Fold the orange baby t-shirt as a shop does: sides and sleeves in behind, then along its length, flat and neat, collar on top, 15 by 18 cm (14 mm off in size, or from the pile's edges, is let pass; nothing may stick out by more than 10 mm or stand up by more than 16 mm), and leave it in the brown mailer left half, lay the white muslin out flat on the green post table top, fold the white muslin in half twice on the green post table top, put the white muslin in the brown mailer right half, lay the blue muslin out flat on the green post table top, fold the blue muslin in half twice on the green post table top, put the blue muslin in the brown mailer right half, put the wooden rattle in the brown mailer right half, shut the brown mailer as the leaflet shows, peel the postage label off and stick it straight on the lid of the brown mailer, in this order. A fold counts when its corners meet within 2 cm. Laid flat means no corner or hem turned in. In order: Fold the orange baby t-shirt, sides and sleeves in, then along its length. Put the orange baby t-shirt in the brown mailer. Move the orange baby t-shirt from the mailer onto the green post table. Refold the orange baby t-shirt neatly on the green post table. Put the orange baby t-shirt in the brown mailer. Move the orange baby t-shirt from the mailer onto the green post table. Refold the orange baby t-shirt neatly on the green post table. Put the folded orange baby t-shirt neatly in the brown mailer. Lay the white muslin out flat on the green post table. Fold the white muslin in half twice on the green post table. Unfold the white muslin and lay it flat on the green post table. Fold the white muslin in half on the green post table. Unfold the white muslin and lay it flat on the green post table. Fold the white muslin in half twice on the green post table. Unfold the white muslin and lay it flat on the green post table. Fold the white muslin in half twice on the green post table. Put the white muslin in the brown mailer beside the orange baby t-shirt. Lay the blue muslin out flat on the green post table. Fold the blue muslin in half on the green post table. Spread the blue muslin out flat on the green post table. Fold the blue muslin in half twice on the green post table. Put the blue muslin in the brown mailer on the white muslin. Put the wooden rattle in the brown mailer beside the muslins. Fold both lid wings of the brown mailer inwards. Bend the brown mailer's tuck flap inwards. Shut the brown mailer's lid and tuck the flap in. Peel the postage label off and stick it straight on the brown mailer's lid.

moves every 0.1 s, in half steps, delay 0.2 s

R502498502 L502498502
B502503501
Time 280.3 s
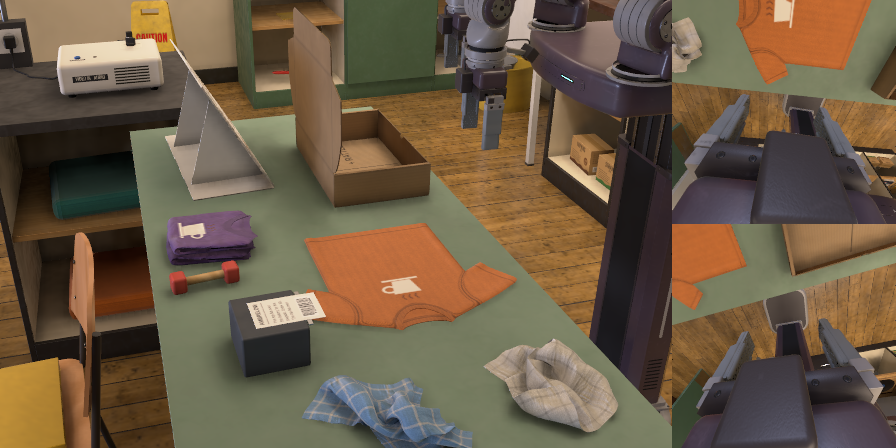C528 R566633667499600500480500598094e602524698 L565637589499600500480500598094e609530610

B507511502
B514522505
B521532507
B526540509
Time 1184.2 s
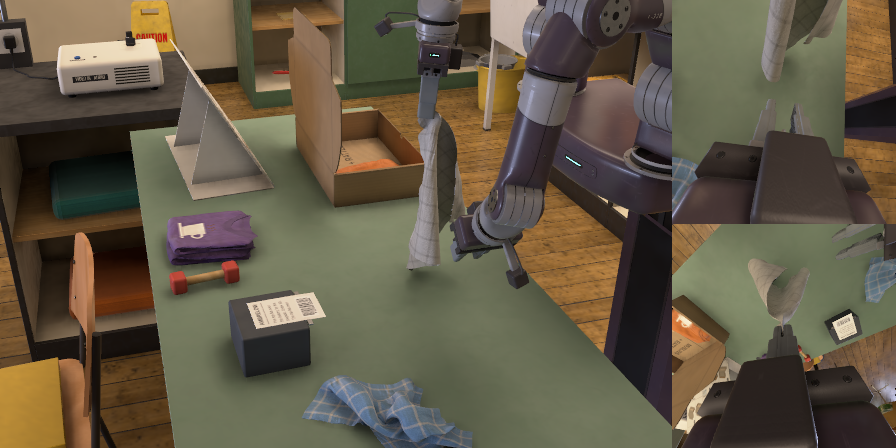C528 R540625582492600497491497400002e589529620 L554671545483572567597500525024e585565518

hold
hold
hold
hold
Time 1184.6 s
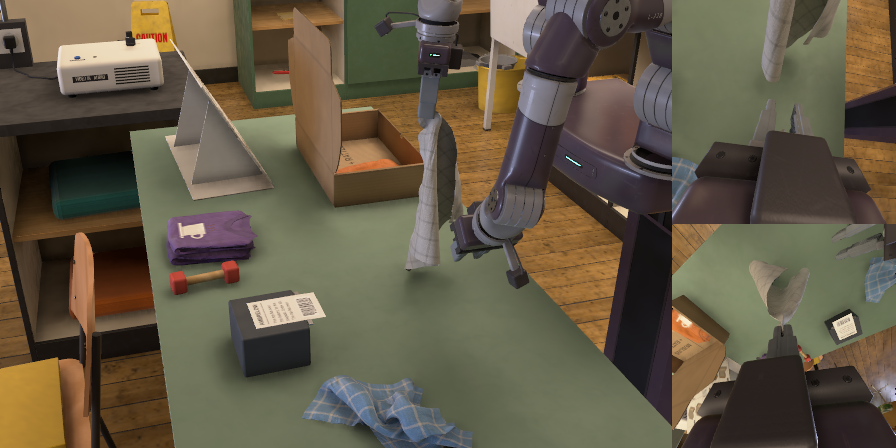C528 R540625582492600497491497400002e589529620 L554671545483572567597500525024e585565518

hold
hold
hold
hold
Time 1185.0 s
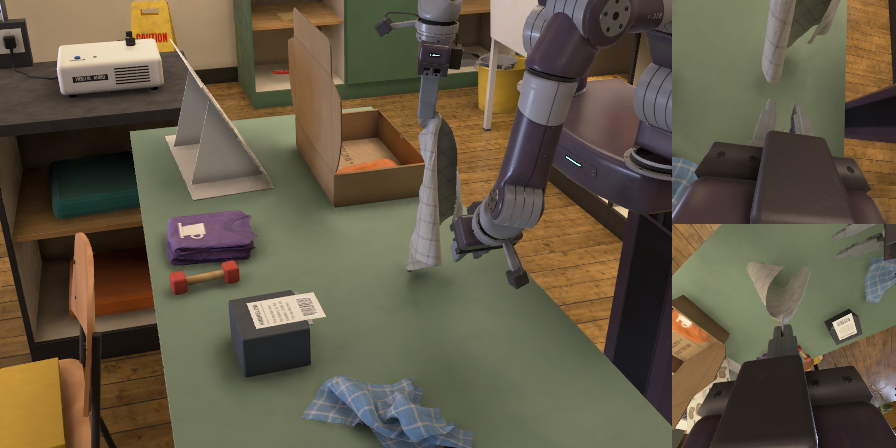C528 R541625582492600497491497400002e589529620 L554671545483572567597500525024e585565518

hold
R502498502500504500500 L502496502500500500505
R502498502500510500500 L502494502500500500512
R502498502500516500500 L500492500
R502498502498522500500 L500490500500500500508
R502498502498526498500 L500488502
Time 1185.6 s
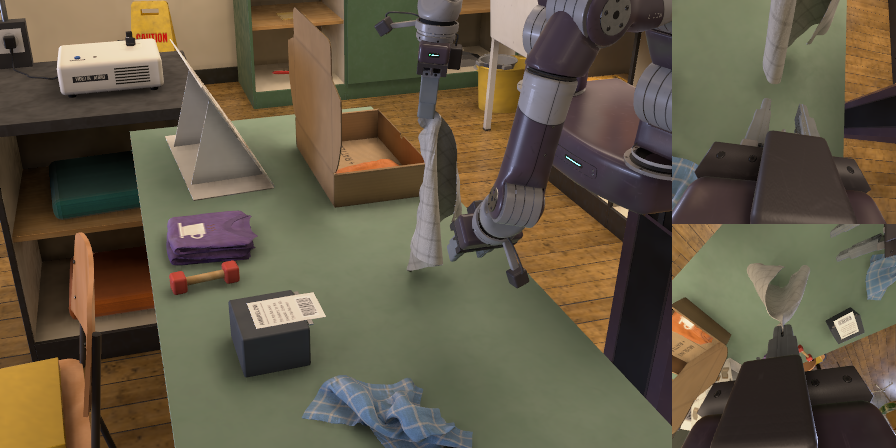C528 R540625582492600498486497401002e589529620 L554670545483572567597500525036e585564518

R502498502498528498500 L500486502500500500508
R502498502498528500500 L500486500
R502498502498528500500 L500486500500500500508
R502498502498528500500 L500486502
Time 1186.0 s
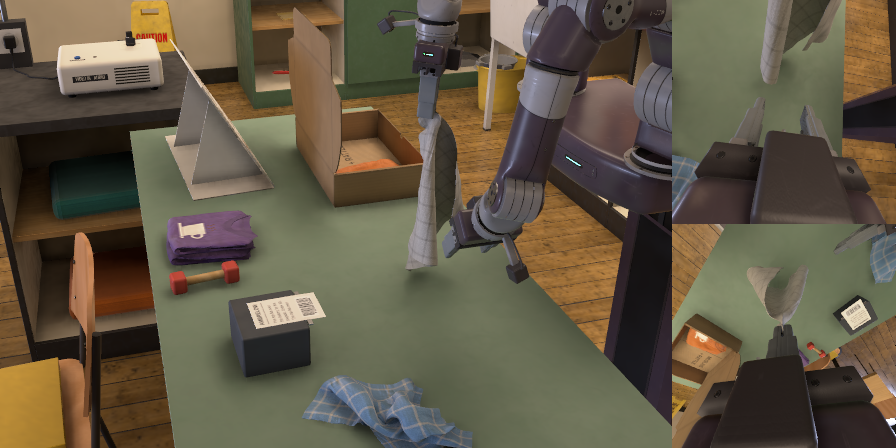C528 R540625582492600498466495406002e589529620 L554667545483572567597500525052e586562518

R502500502498528500500 L500488502500500500506
R502500502498526498500 L500488500
R500498502498524498500 L500488500500500500504
R500498502498518500500 L500490502
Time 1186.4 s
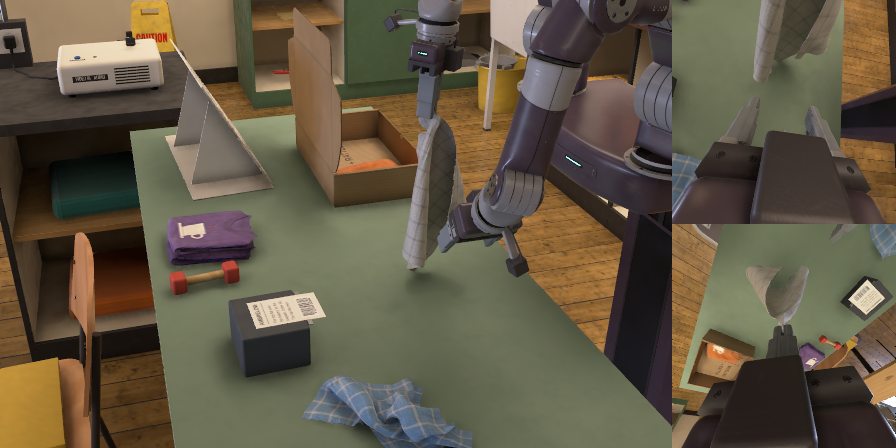C528 R541625582492600498447494415002e589529620 L554665545483572567597500525066e587560519

R502498502498514500500 L500492502
hold
hold
hold
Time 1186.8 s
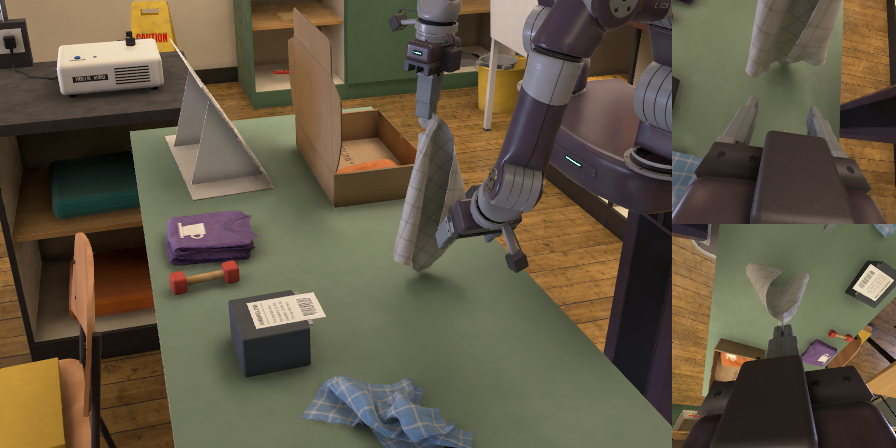C528 R540625582492600498436493423002e589529620 L553663545483572567597500525070e588559519

hold
hold
hold
hold
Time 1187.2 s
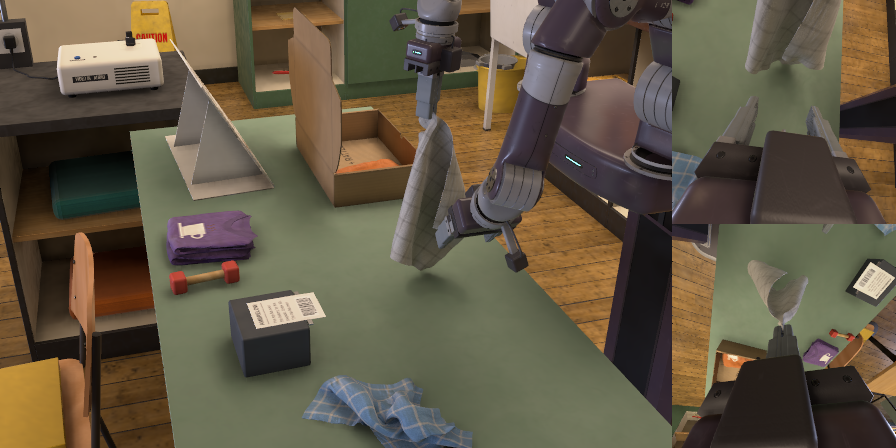C528 R540625582492600498436493423002e589529620 L553663545483572567597500525070e588559519

hold
hold
hold
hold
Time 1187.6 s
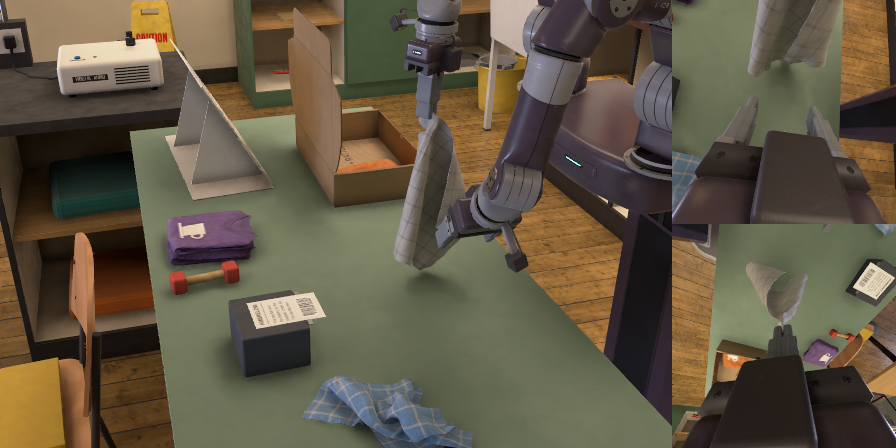C528 R540625582492600498436493423002e589529620 L553663545483572567597500525070e588559519

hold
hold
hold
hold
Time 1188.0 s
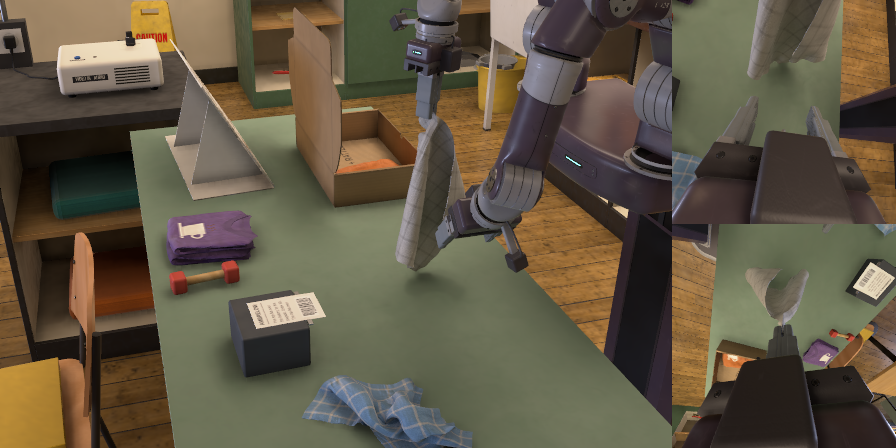C528 R540625582492600498437493423002e589529620 L553663545483572567597500525070e588559519

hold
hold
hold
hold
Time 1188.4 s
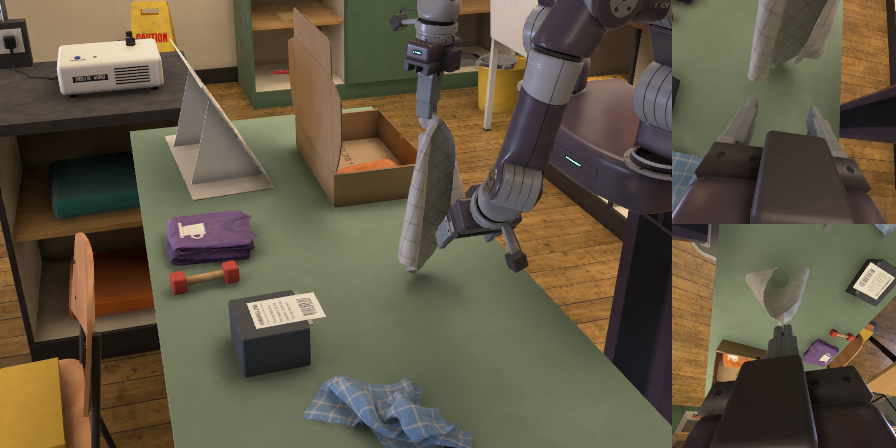C528 R540625582492600498437493423002e589529620 L553663545483572567597500525070e588559519

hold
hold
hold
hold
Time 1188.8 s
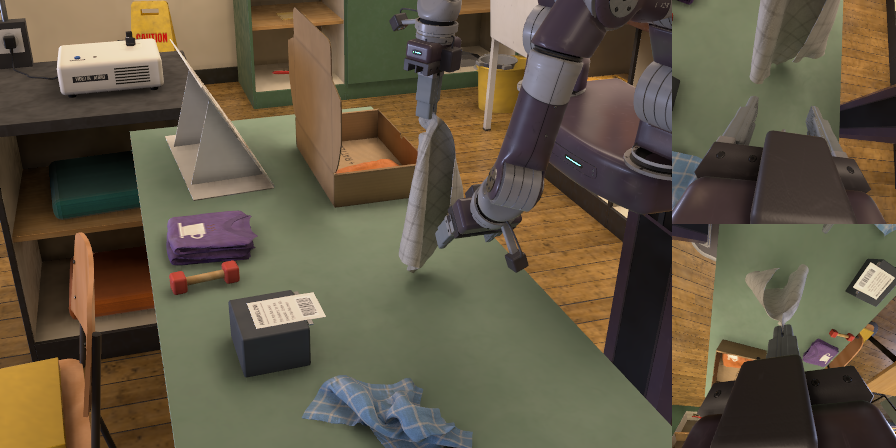C528 R540625582492600498437493423002e589529620 L553663545483572567597500525070e588559519

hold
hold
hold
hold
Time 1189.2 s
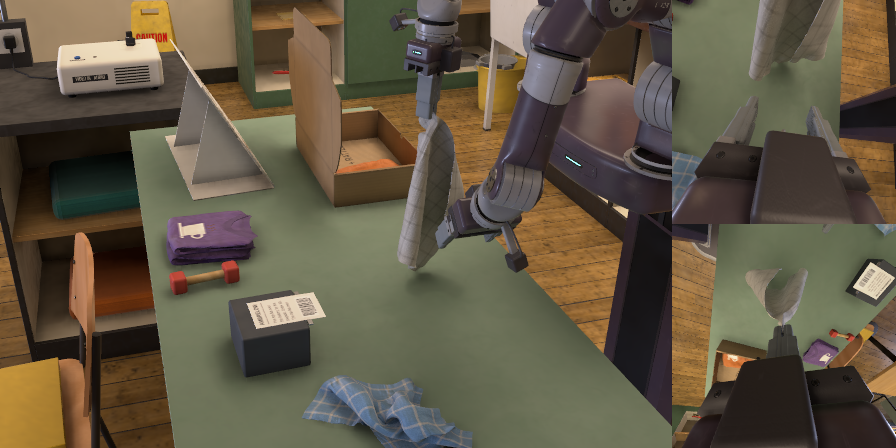C528 R540625582492600498437493423002e589529620 L553663545483572567597500525070e588559519

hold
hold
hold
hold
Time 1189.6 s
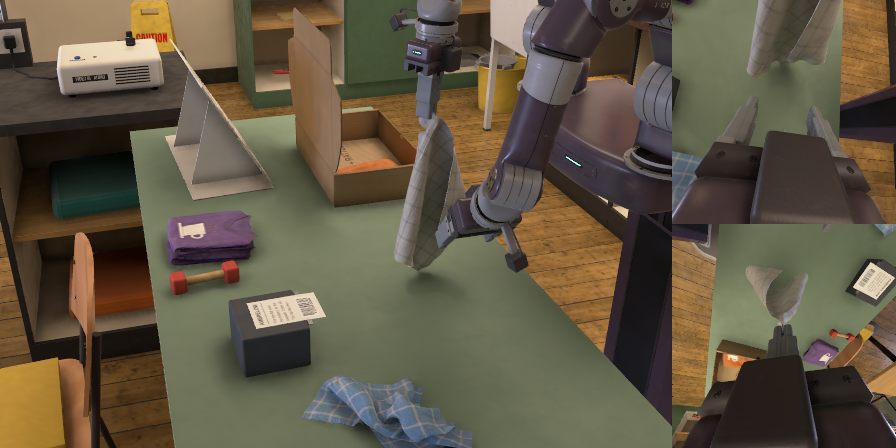C528 R540625582492600498437493423002e589529620 L553663545483572567597500525070e588559519

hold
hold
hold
L495504505
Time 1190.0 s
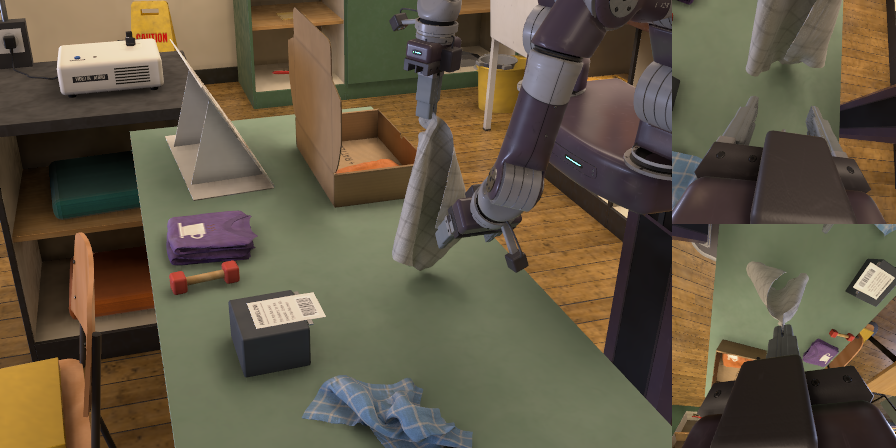C528 R540625582492600498437493423002e589529620 L553663545483572567597500525070e588559519

L486508511
L482510512
L481510510
L481508510
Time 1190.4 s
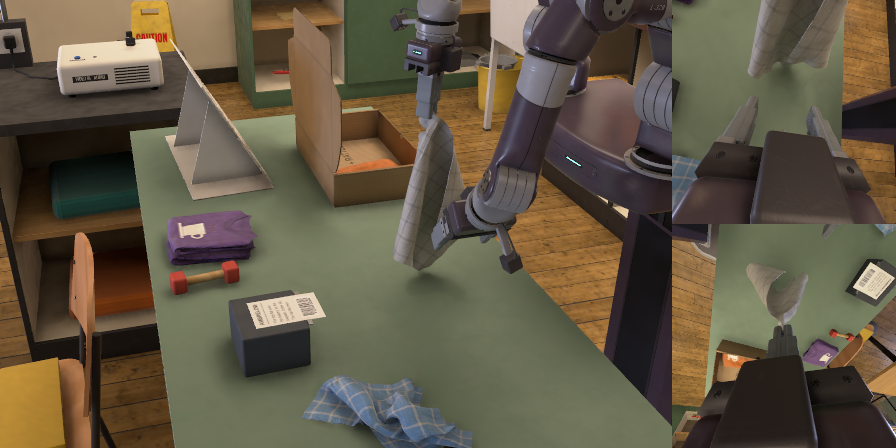C528 R540625582492600498437493423002e589529620 L550665546483572567597500525070e585561520

L481508510
L484510511
L483508509
L491504506
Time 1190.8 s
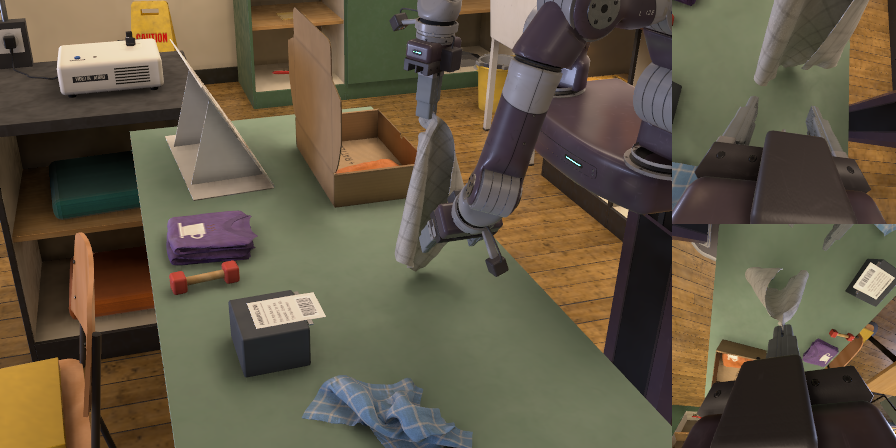C528 R540625582492600498437493423002e589529620 L546667548483572567597500525070e582564521

hold
hold
hold
hold
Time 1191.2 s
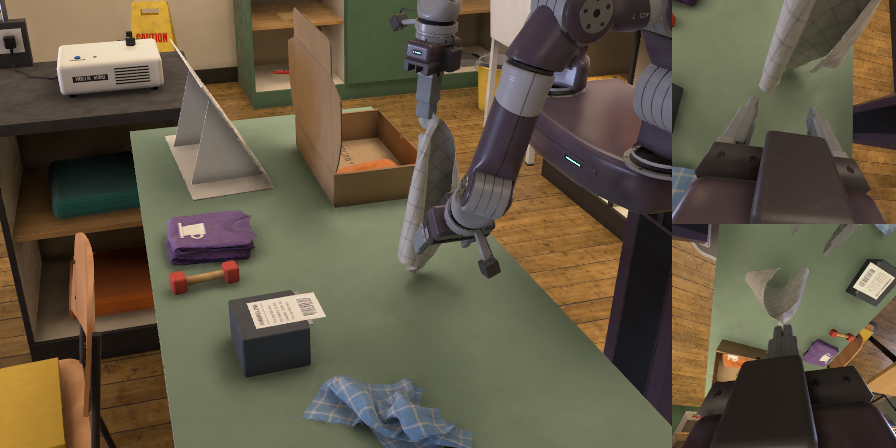C528 R540625582492600498437493423002e589529620 L545668549483572567597500525070e581565522

hold
R500498500500496502500
R498498498500490502500 L505498503500500500497
R496498499500486500500
R494498499502482500500 L505500503
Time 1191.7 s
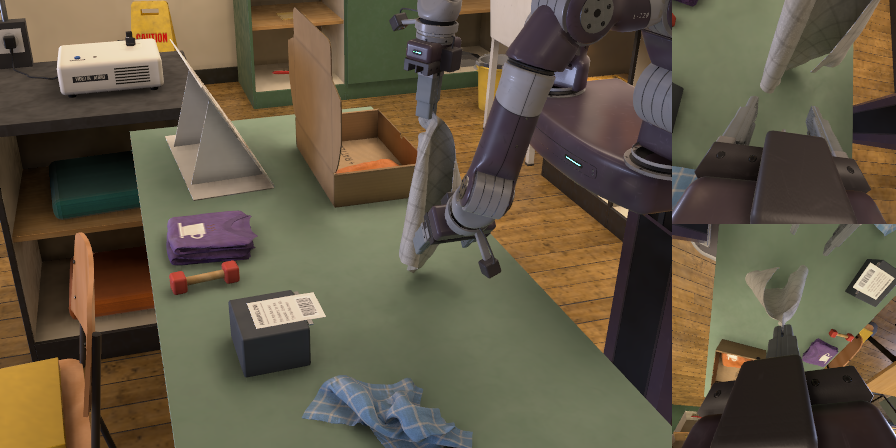C528 R540625582491600498439493421002e589529620 L545668549483572567597500525070e582564522

R491498496502478502500 L505500503502500502500
R491498496501478504500 L507498503502500502497
R493498495500476502500 L507498503
R493498495502476502500 L507498505
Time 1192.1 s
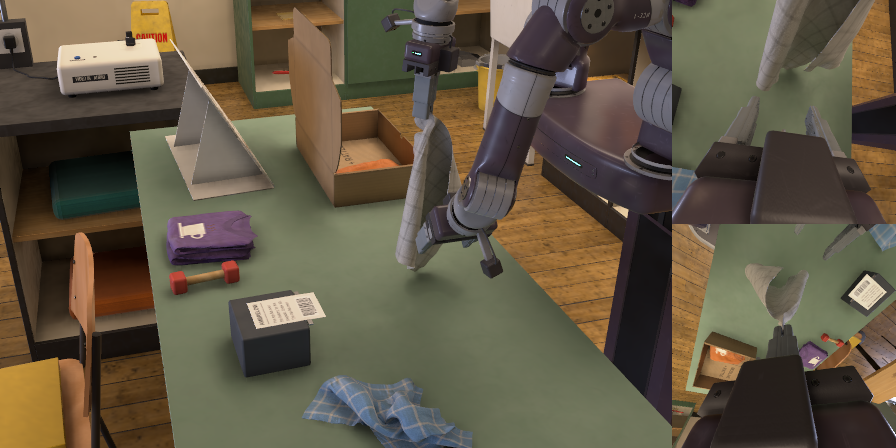C528 R538625581491600498451494413002e588529619 L546668550482571568597500525064e582565521

R491498496502476502500 L507500505
R491498496502474502500 L507500503500500500496
R491500498502474502500 L507500503
R491498496500476502500 L507500503502500500500
